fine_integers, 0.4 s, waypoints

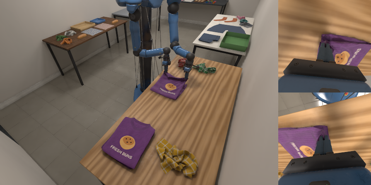R 341 4 898, 12 -1 -99, -48 88 -7, 5. L 544 112 898, 10 -6 -99, 48 -87 10, 3. Base. Camera 1376 -821 1798, -66 31 -68, 46 89 -4
34118,382,89845,-7503,29312,-616,473,54400,11225,89778,29567,7566,1196,323,0,0,0

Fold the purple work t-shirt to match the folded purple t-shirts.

34035,468,89918,-7500,29311,-626,677,54328,11304,89826,29552,7568,1212,0,-22,24,1
